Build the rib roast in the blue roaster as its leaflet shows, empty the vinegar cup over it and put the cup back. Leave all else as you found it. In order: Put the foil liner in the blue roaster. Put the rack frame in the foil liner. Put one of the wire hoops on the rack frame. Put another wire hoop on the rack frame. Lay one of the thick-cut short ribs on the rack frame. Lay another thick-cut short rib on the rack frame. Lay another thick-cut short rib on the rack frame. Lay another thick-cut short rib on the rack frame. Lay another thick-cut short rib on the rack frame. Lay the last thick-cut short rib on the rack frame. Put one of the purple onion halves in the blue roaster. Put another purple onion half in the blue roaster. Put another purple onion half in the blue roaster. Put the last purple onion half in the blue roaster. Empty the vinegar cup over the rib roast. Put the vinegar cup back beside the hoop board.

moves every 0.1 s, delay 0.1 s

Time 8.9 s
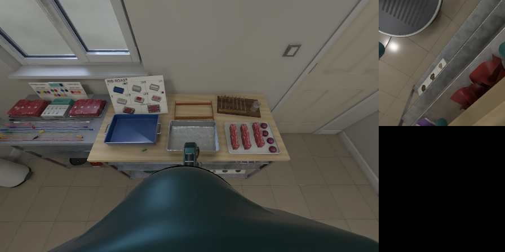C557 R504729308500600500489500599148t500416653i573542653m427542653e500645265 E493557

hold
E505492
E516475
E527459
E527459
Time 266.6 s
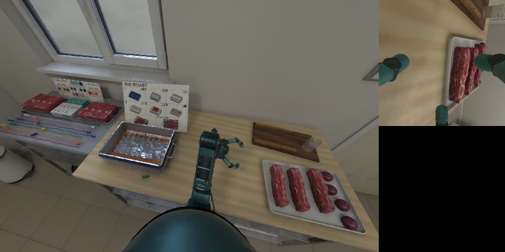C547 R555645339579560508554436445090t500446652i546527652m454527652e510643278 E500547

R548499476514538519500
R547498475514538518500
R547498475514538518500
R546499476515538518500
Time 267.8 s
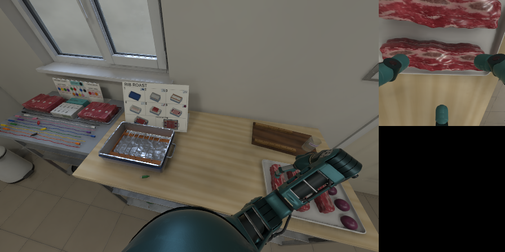C547 R610646309488599501434493425090t500446652i546527652m454527652e556624271 E500547

R500500501
hold
hold
hold
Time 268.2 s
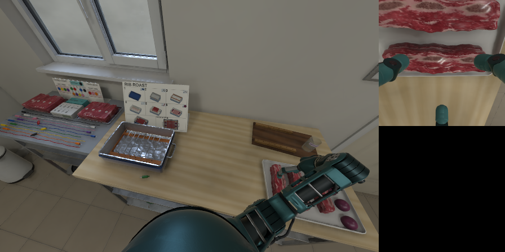C547 R612646309487599503432494427090t500446652i546527652m454527652e557624270 E500547

hold
R499500499
hold
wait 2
R502511504499499500500
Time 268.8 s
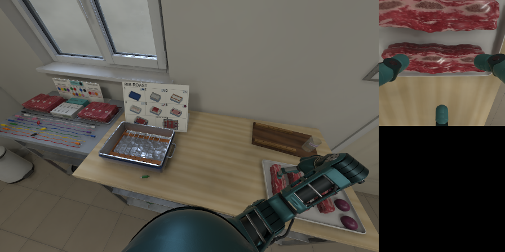C547 R611646308487599503432494427090t500446652i546527652m454527652e557624270 E500547

R503522508499497499500
R502524508
R501521506500498500500
R501519503
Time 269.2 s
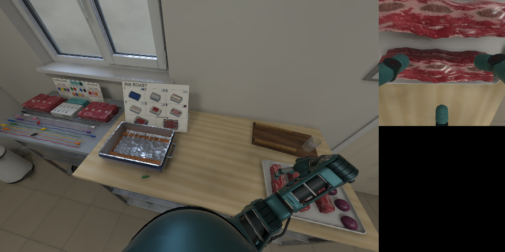C547 R612653311488599502434493425090t500446652i546527652m454527652e555625271 E500547

R501517501
R500516500
R500515500
R499510500
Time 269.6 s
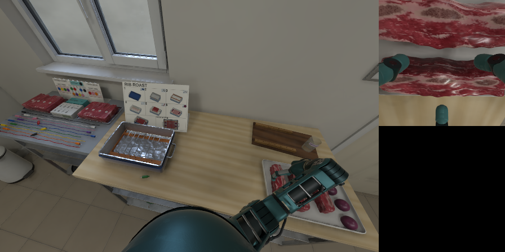C547 R613660312487599502435493424090t500446652i546527652m454527652e554627270 E500547

R500503500
hold
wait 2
Rt500503500i498499500m503498500
Rt500509500i493496500m507496500
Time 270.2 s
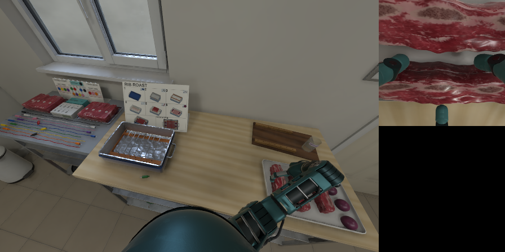C547 R613663312487599502435493425090t500446652i546527652m454527652e553628270 E500547

Rt500512500i490494500m511494500
Rt500512500i490494500m500500501
Rt500499500i499500500m501499500
Rt500510498i487492497m516491497
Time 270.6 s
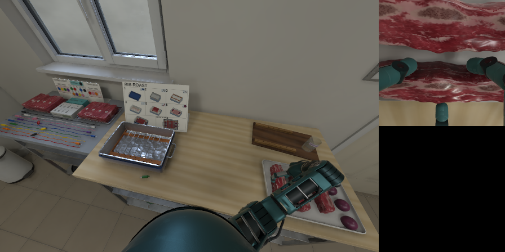C547 R613663312487599502435493424074t500456652i538522653m458524653e553628270 E500547

Rt500522493i473484489m533481489
Rt500532489i463479481m542476481
Rt500527490i468482483
Rt500518493i477486488m539477483
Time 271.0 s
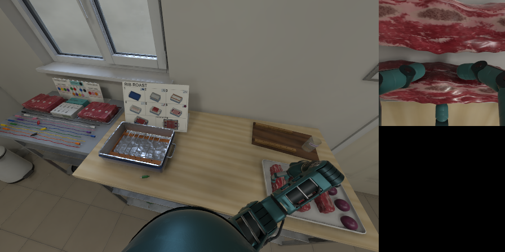C547 R613663312488599502435493424054t500470649i524514649m459524652e553628270 E500547

Rt500509496i485491493m535480487
Rt500505498i490494496m530483490
Rt500502499i493496497m527485492
R500497500t500501500i496498499m523486494
R500487500t500499500i497498499m522487494
R500474500m522487495
R500461500i497498499
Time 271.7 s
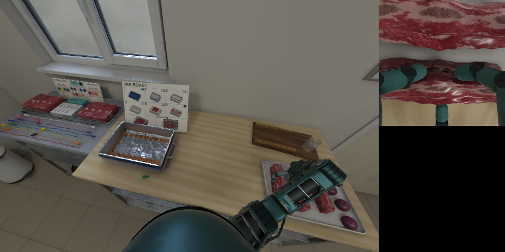C547 R613660312488599502435493424055t500469649i524514649m458524652e553627270 E500547

R499453501500499499500t500502499i496497498m523487494
R496452505497495497500t500503499i494497497m525486493
R493458509493489494500t500504499i493496497m526485493
R491472512491485492500
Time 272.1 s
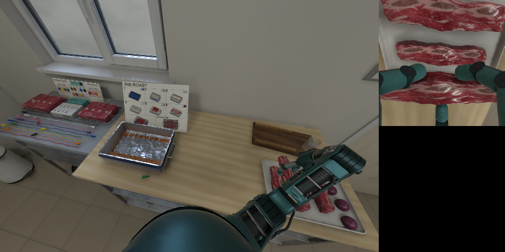C547 R612641313491600499439494421055t500469649i524514649m458525652e558621274 E500547

R490487514490483491500
R490495514489483490500t500503499
R490497514489483490500i494497498m525486494
R489498513489482491500t500502500
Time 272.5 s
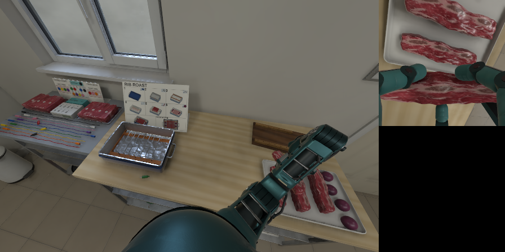C547 R608635318508598483458488410055t500469649i524514649m458524652e556619281 E500547

R489498513489482491500i495497498m524486494
R489498513489482490500
R489498513490483490500t500502499
R489498513490483490500t500501499i496498498m523487494
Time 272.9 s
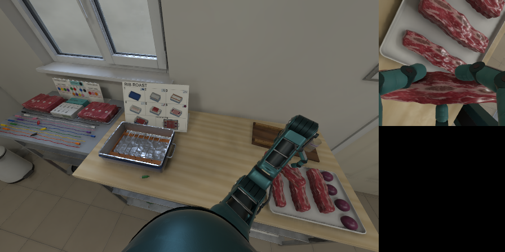C547 R604635323528592472481477404055t500469650i524514649m458525652e549620287 E500547

R490499513489483490500i497498499m522487495
R490499513489482490500
R489499513489482490500i496497498m523486494
R489499512489483490500t500503500i494497498m525486494
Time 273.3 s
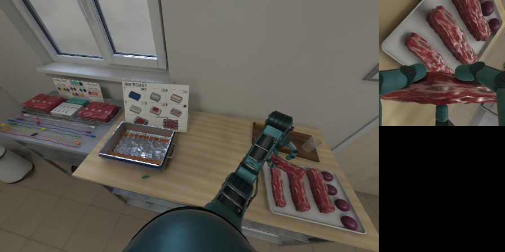C547 R601634329549581469502463407055t500469649i524514649m457525652e541623291 E500547

R489498512489483490500t500503499m525485493
R489499512489482491500
R488499512489482491500m524486494
R488499512489483490500t500502499i495497498
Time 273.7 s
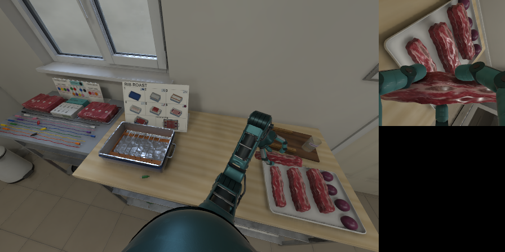C547 R597634334566569471517449415055t500469649i524514649m458525652e534627293 E500547

R487499512489483490500t500501500i496498498m523487494
R487499512489483491500
R487499511488483491500t500502500i495497498m524486494
R486499510488483490500t500502499
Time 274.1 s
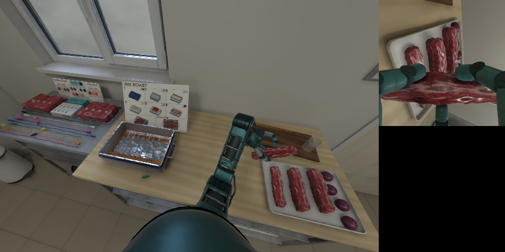C547 R592633340583553482529431433055t500469650i524514649m458525652e526630292 E500547

R485499511488483490500
R485499511488483491500i496498498m523487494
R485499511488483491500
R485500510488483490500i495497498m524486494
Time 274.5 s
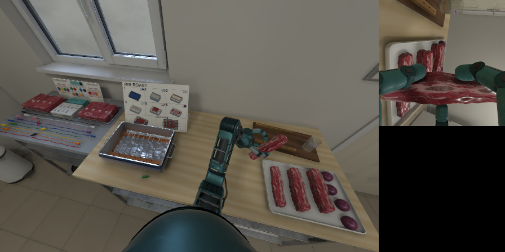C547 R587632344592540495533418453055t500469649i524514649m458525652e520634290 E500547

R485500510487484490500t500503499m525486493
R484499510487484490500i494496497
R483499511487484490500m525485493
R483499510487484490500
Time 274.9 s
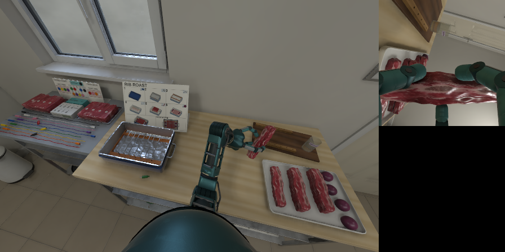C547 R580632349596527512529407477055t500469649i524514649m458524652e514638286 E500547

R483499510487484490500i494496498
R482499510487484490500
R482500510487484490500
R481499510487485490500
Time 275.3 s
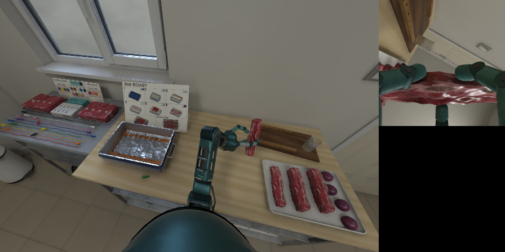C547 R573632355594517531517401502055t500469649i524514649m458524652e510640283 E500547

R481499509487485490500
R481499510486485490500
R481499510486485490500
R480499510487485490500
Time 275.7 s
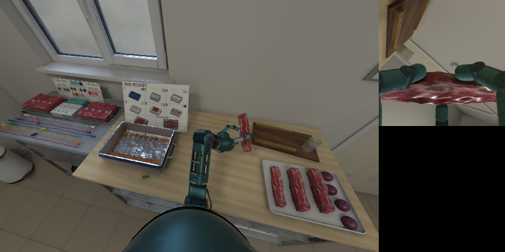C547 R563631360585511551497404526055t500469649i524514649m458524652e506642280 E500547

R479499509487485489500
R479499509486485489500
R478499510486485489500
R478498510486486490500
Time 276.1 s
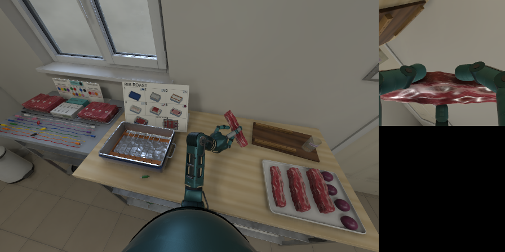C547 R554631365573511567474413542055t500469649i524514649m458524652e504644277 E500547

R478498510486486490500
R479498509486486489500
R479498509486486489500
R479498509485486489500
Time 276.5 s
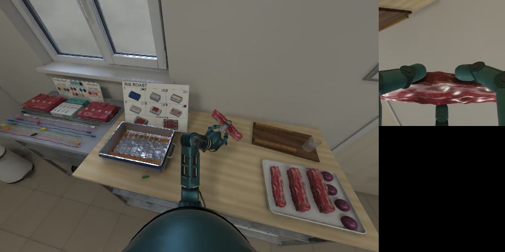C547 R544631369559516579452429551055t500469649i524514649m458524652e501644277 E500547

R479498509485487489500
R479499508485487489500
R479499507485487489500
R479498507485488489500
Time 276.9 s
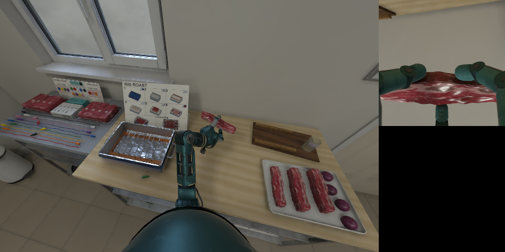C547 R535631373546527585431451553055t500469649i524514649m458524652e499643278 E500547

R479498507485488489500
R480498507485489488500
R480498506485489488500
R480498506485489487500
